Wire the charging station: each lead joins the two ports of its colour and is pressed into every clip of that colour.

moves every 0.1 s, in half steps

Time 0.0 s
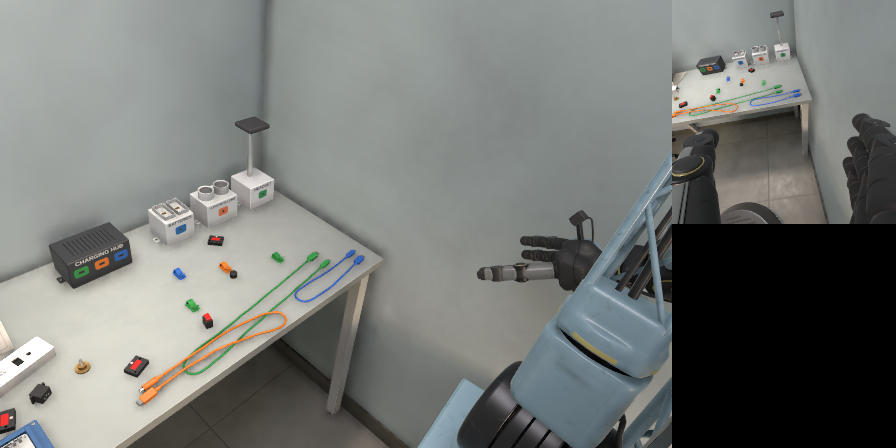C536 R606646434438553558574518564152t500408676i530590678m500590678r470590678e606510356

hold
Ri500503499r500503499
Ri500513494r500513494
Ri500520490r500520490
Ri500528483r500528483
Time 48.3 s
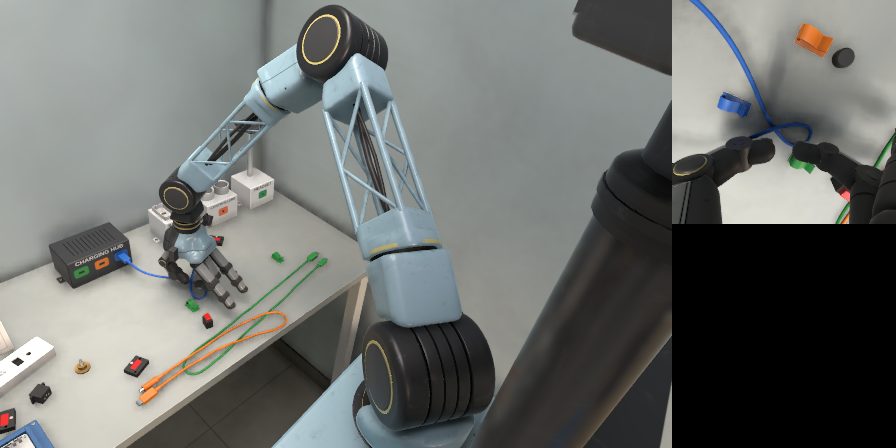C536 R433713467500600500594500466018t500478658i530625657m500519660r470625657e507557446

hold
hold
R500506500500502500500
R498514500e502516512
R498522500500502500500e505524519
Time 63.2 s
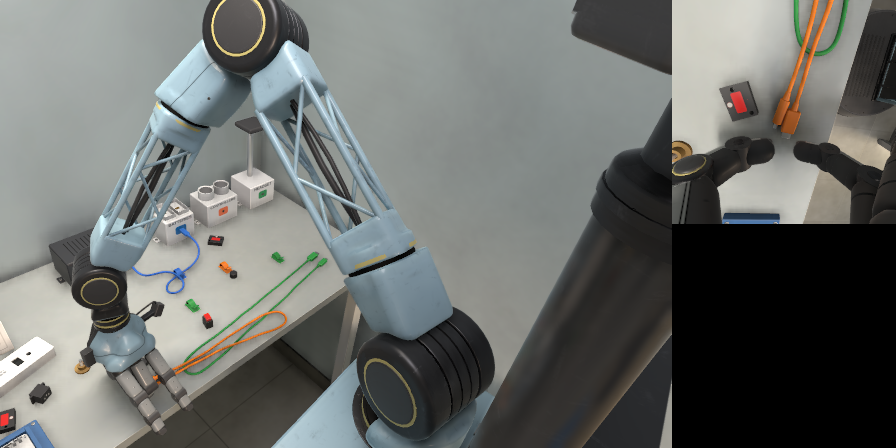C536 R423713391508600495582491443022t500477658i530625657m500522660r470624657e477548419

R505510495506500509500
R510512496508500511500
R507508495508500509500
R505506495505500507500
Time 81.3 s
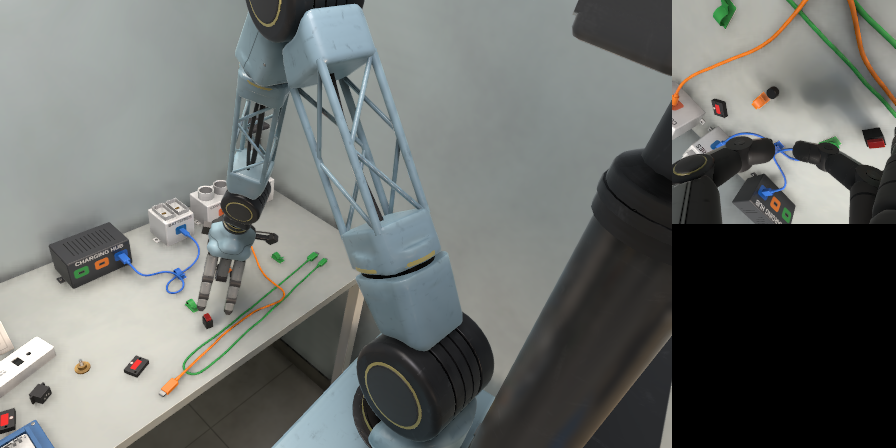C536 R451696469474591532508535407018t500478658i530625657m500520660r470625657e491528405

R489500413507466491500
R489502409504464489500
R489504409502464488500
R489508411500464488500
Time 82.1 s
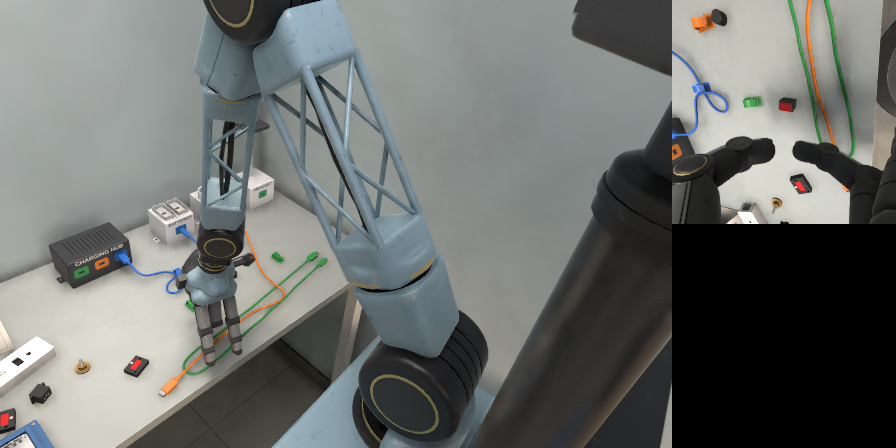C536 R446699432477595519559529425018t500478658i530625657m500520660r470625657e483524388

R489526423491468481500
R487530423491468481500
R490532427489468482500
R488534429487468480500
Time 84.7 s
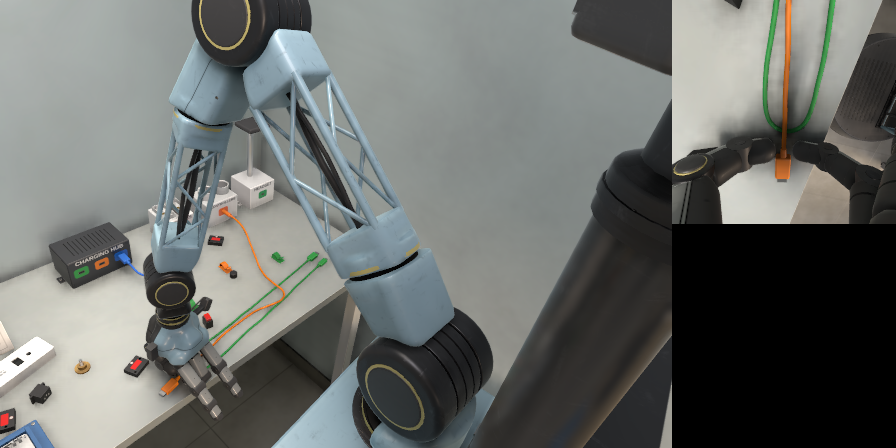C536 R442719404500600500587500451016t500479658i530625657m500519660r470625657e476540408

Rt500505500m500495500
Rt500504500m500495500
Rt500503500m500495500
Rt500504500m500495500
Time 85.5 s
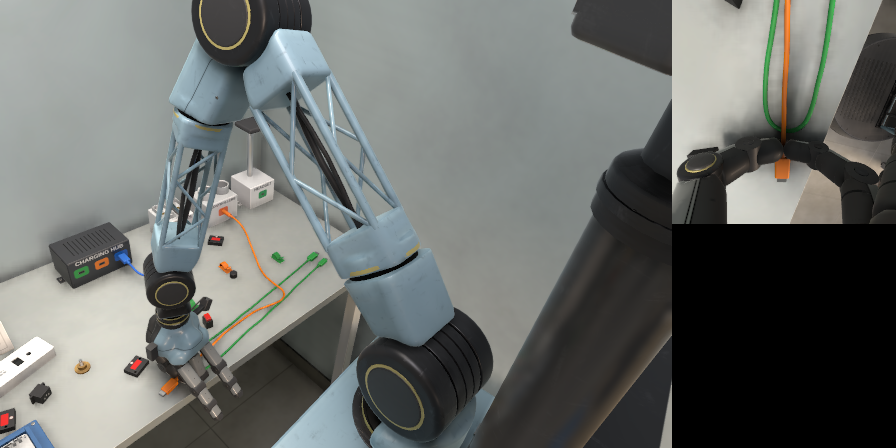C536 R442719404500600500587500451000t500487659i530625657m500510661r470625657e477539409

R502488500i500497503m500493496r500495504
R502478500
R502468500i500497502m500494497
R500460500r500497503
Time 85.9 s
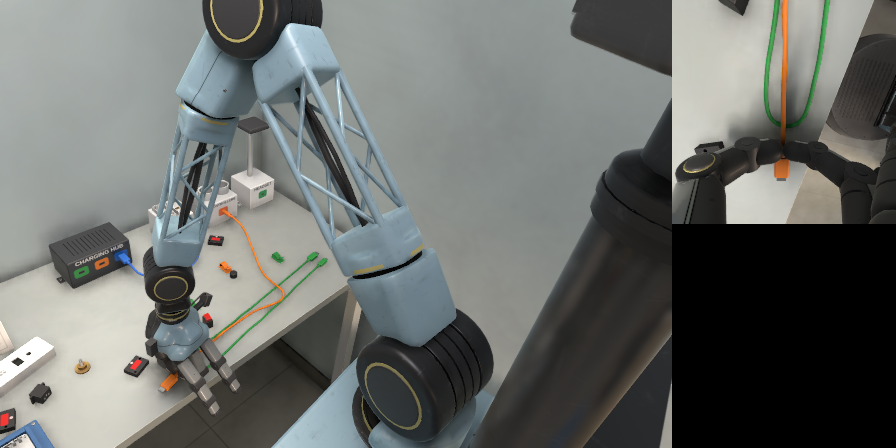C536 R443715404500600500587500451000t500487658i530621660m500509660r470620661e481537409

R500462500i500499501
R500472500i500497503
R500484500i500496503r500501499
R500494500i500499500
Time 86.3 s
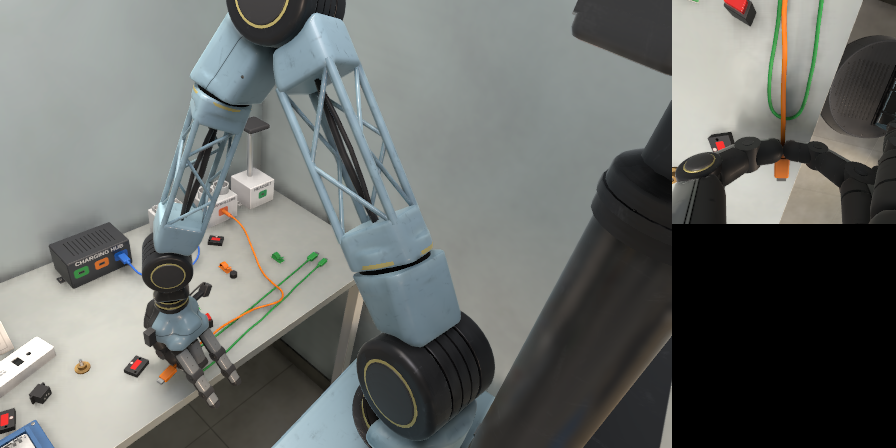C536 R443709404500600500587500451000t500487658i530618663m500509660r470618663e487533409

hold
Ri500499500
hold
R501490504500502502500
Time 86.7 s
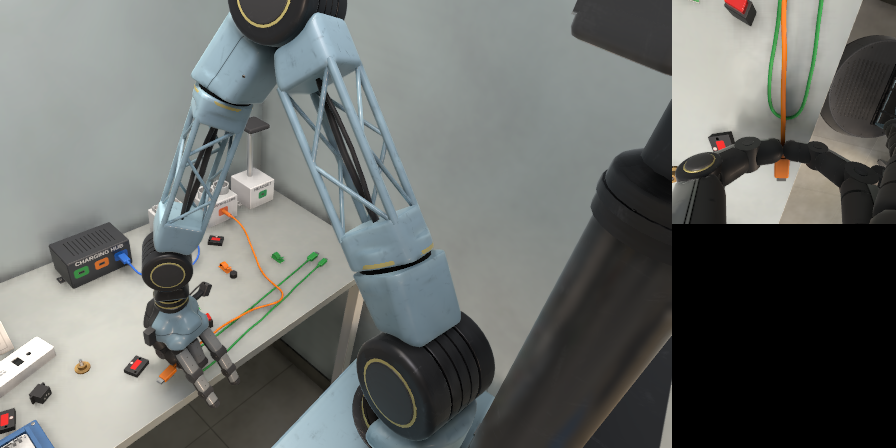C536 R443709404500600500587500451000t500487658i530616663m500509660r470617664e487533409

R502478510503506504500
R503452520506512509500
R503428528507518515500
R504408534507522519500
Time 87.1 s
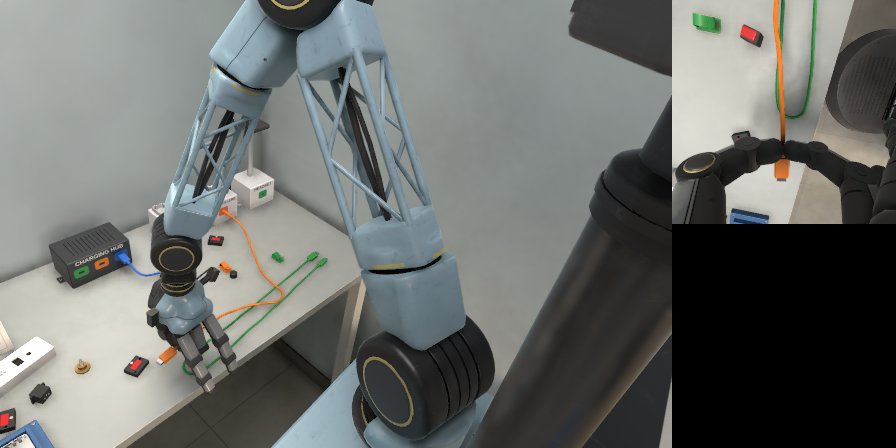C536 R443697408492600504581509443000t500487658i530616663m500509660r470617664e495525404

R507402539507524519500
R503402540507524517500
R503404540507524515500
R497416541505526515500
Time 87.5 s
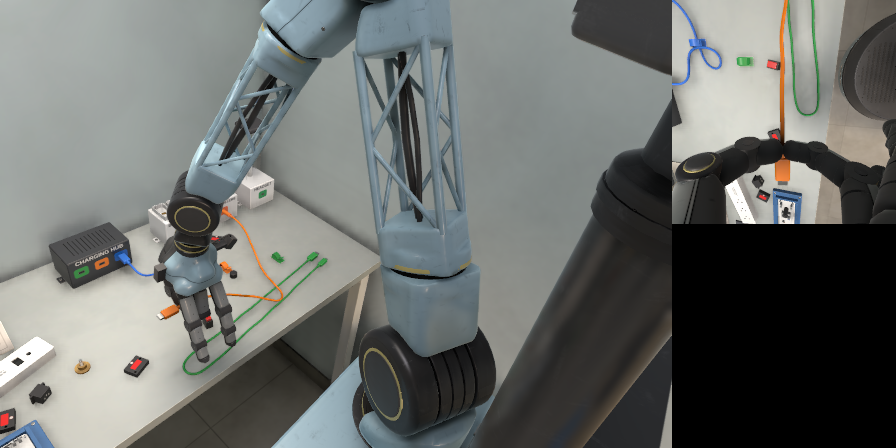C536 R443677417481598512568521430000t500487658i530616663m500509660r470617664e515513393

R489436542503528516500
R479464544501530518500
R469490544501530518500
R464504542499532518500
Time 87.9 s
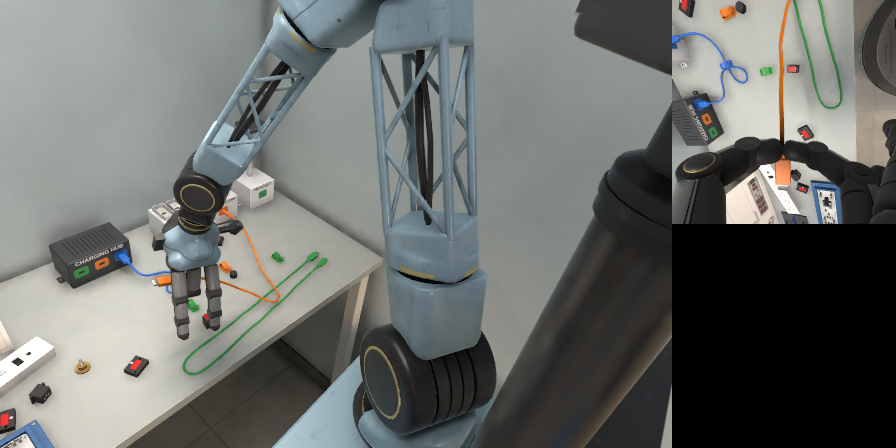C536 R438670426472595517549529418000t500487658i530616663m500509660r470617664e520510387

R461508545497534517500
R461508547497536517500
R459510547494536515500
R457508548492534512500
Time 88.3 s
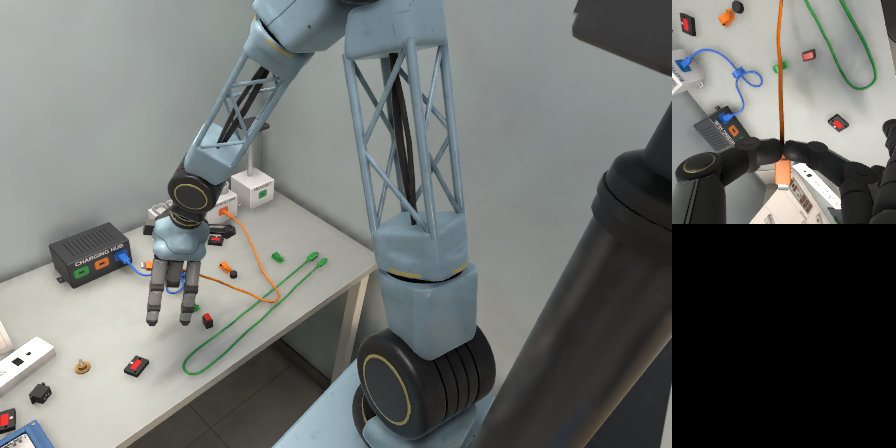C536 R430672435467592521523529407000t500487658i530616663m500509660r470617664e511513389

R460508551489534510500
R462508551489536508500
R459508547489536506500
R457508546487536504500
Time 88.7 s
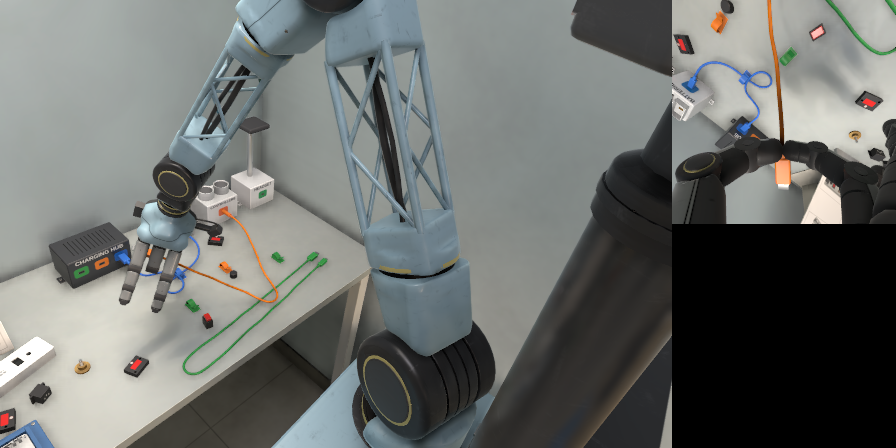C536 R422674446468592521497522402000t500487658i530616663m500509660r470617664e506517396

R460508549486534502500
R460508549486534500500e469528532
R459508545483534497500e466530530
R458512541483534495500e461534533
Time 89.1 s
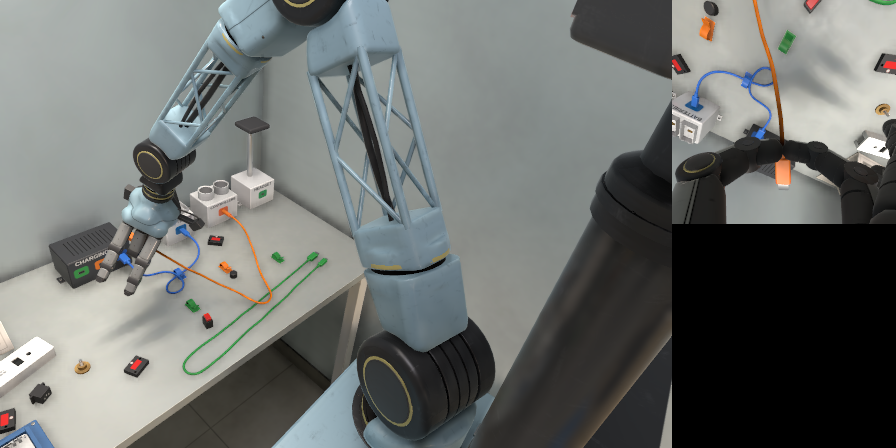C536 R413676456474595518472510404000t500487658i530616663m500509660r470617664e499523404

R460518539485532492500
R458536529484532490500
R454556516484532490500
R452574504484532488500
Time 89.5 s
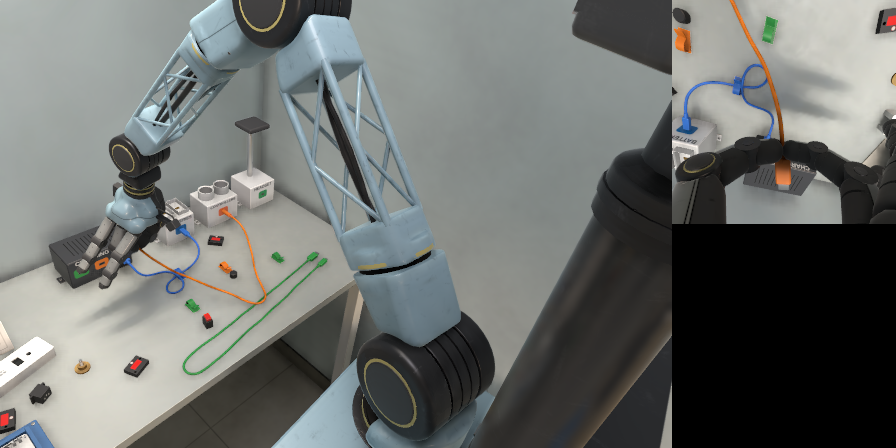C536 R404685461483598511451501413000t500487658i530616663m500509660r470617664e488533411

R451586496486530488500
R452590494490526489500
R455586495492524491500
R460570501495518495500
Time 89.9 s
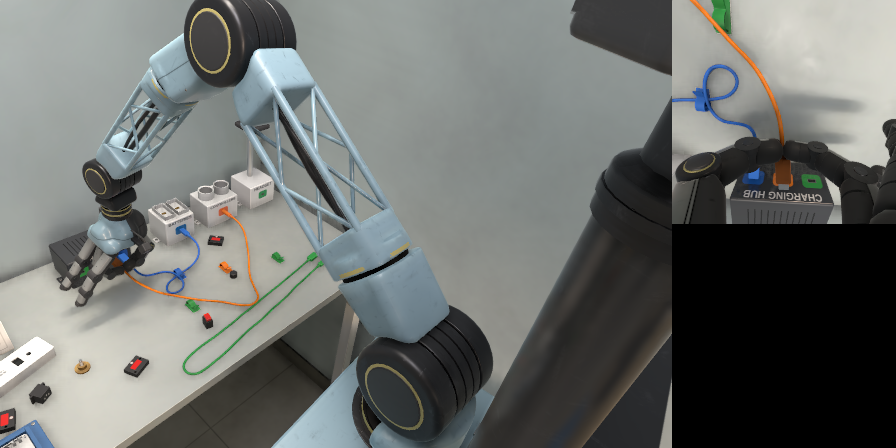C536 R395703460493600505436499423000t500487658i530616663m500509660r470617664e472549416

R465552510498512498500
R474530514
R484516513
R491506508
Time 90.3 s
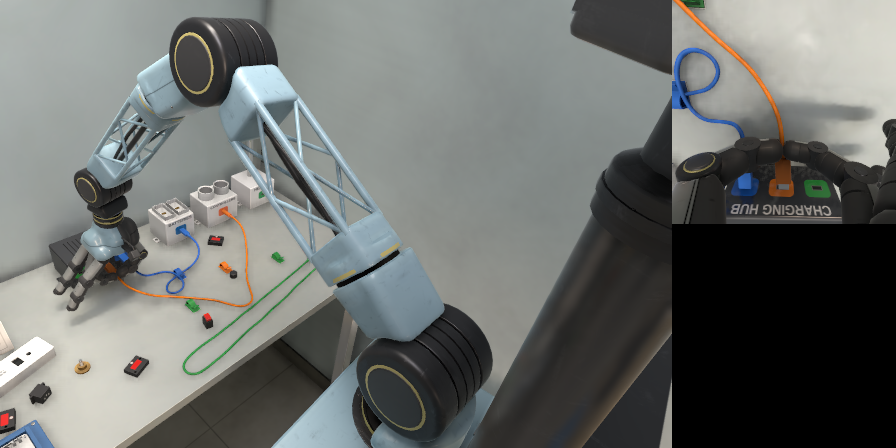C536 R390709462493600504433499426000t500487658i530616663m500509660r470617664e465558418

hold
hold
hold
hold
R500502502499502492500
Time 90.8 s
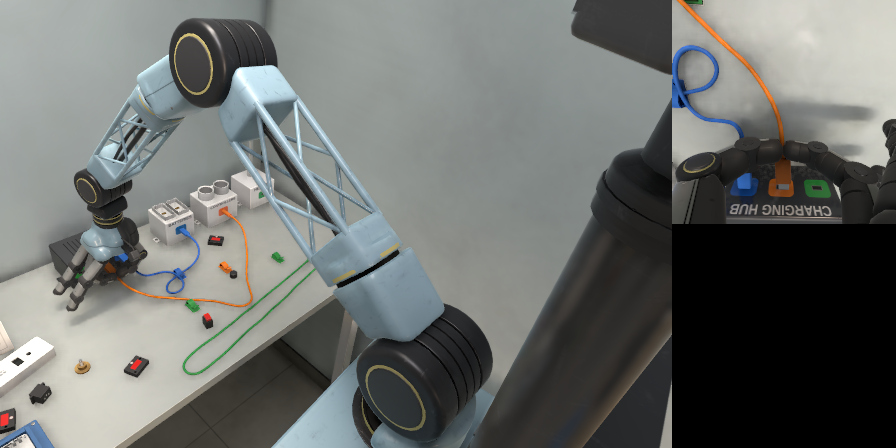C536 R390709462493600505433499426000t500487658i530616663m500509660r470617664e465558418

R498502502495502485500
R496504503495504481500
R499504504495504481500
R499504504495502481500
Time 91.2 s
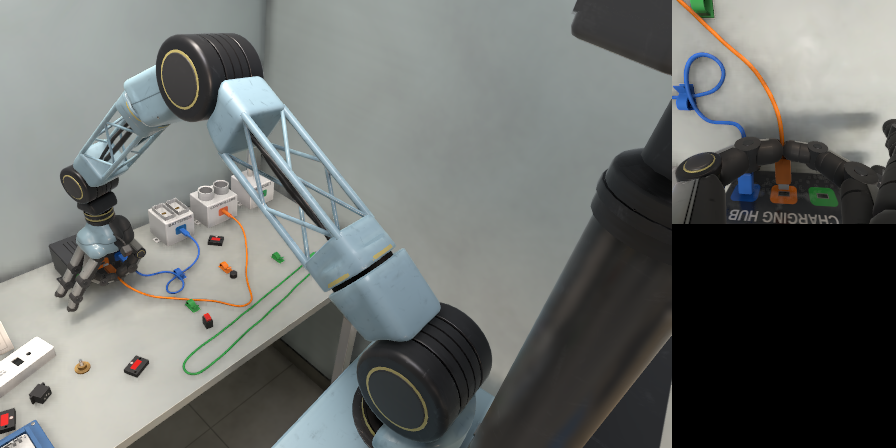C536 R390710463506600501432505427000t500487658i530616663m500509660r470617664e460563418

R498504502495502483500
R498504500496502488500
hold
hold
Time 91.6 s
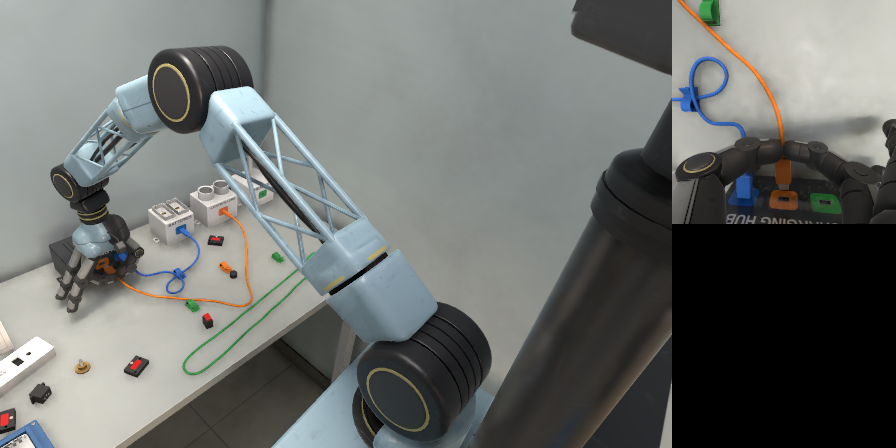C536 R390710463513599498432508428000t500487658i530616663m500509660r470617664e457568418

R495498505498500500500
R491498510494500501500
R490498512
R489498510
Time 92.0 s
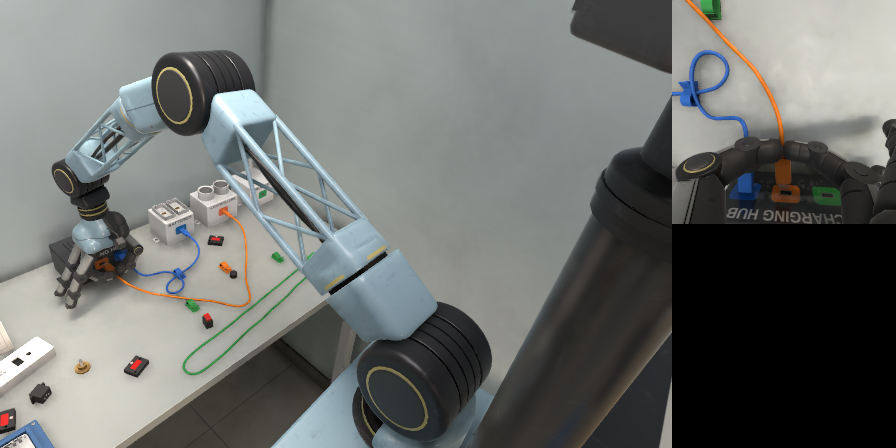C536 R388710465513599496431506427000t500487658i530616663m500509660r470617664e457570420

R490500504
R494502503
R497502505
R496502503
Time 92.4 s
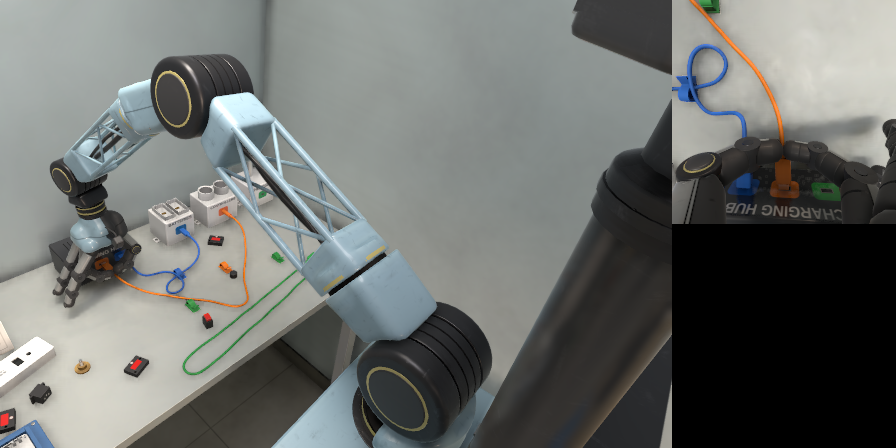C536 R387710466513599496432506427000t500487658i530616663m500509660r470617664e457572421

R496502503
R496500503
R496498503
hold
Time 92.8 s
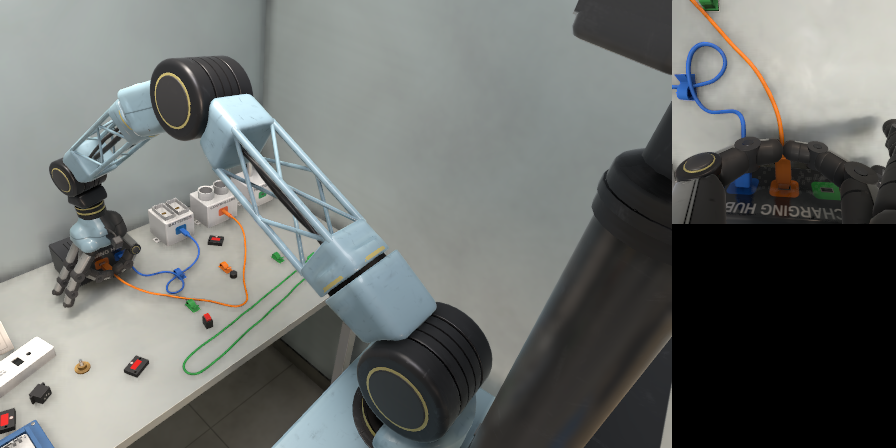C536 R386711466513599496432506427000t500487658i530616663m500509660r470617664e456573421

hold
R492496503500494500500
R488494504500488500500
R487494506500486500500
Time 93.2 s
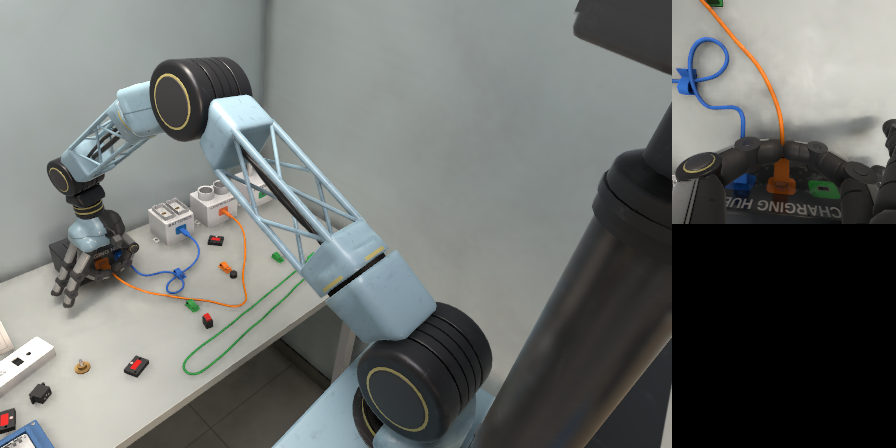C536 R386710466513599496435506424000t500486658i530616663m500508660r470617664e456573421

R487496508500486502500t500504498
R487498508
R485498509t500505498i500498502m500493496r500502499
hold
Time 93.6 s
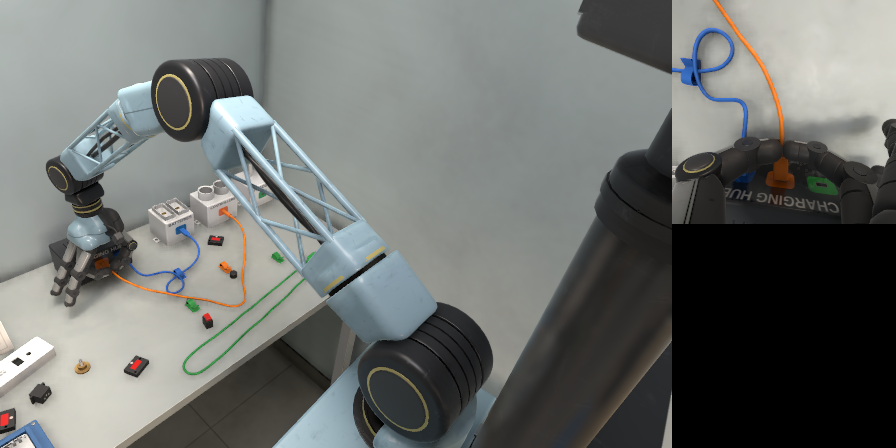C536 R385710467513599497439505421000t500486658i530615664m500508660r470618663e456574421

Rt500506497i500497503m500492495r500500499
Ri500497503m500491495r500498501
Rt500507496i500496503m500490494r500495504
Ri500498501r500493505
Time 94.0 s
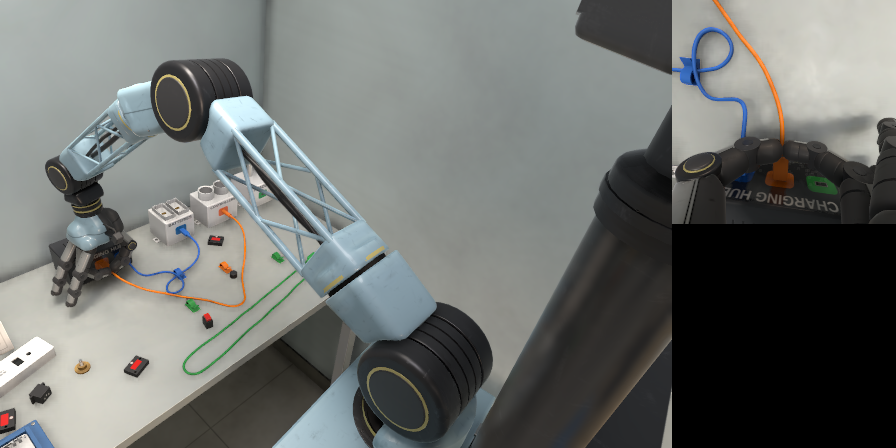C536 R385710467513599497439506421000t500486658i530612667m500508660r470615665e456574421

R496498501t500508496m500489493
R502498498i500498501m500488492
Rt500509495i500496502m500487492r500496502
hold
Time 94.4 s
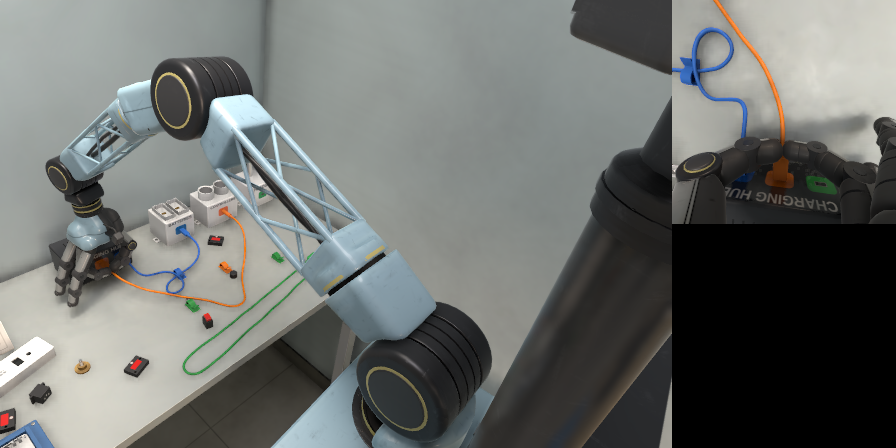C536 R385710467513599497439505421000t500487658i530608669m500508660r470608669e457573421

Rt500510494i500496502m500486491r500497502
hold
Rt500511494i500497502m500484490r500497502
R502500498
Rt500512493i500497502m500483489r500496502
Ri500497502m500482488
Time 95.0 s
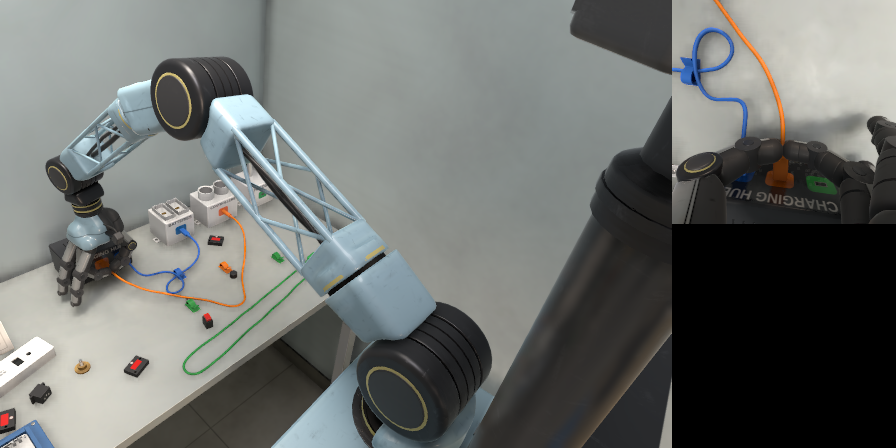C536 R385710467513599497439505421000t500487658i530604672m500508660r470603672e457573421

Rt500513492i500497502m500481487r500497502
Ri500497502r500497502
Ri500497502m500480486r500497502
R500500500t500514492i500497501m500479486r500496502
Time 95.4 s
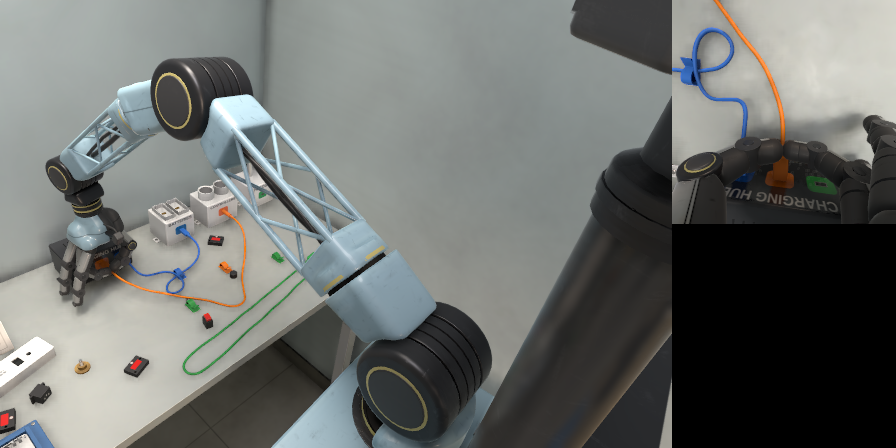C536 R385710467513599497439505421000t500487658i530600674m500508660r470600674e457573421

hold
Rt500515491i500497501m500478485r500497501
hold
R500500500t500515490i500497501m500477484r500497501
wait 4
Rt500513491i500504499m500480486r500503499
Rt500504496i500513494m500493493r500514493
